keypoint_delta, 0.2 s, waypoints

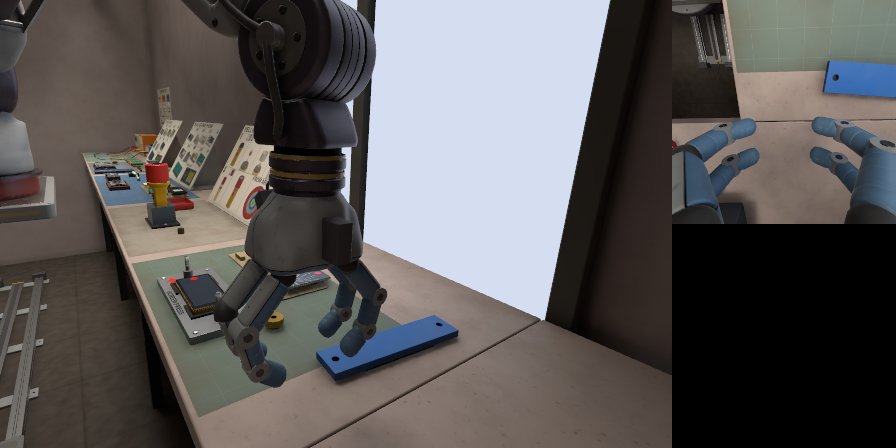R -23 202 288, -1 100 -1, 82 1 58, 56, tips 18 -36 136, 18 36 136, -18 36 136, -18 -36 136. Base. Camera 290, 1 27 96, 100 -3 0

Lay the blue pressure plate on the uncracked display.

R500500500443499459557501541t500463512i500536511m500536511r500464511 B500500500
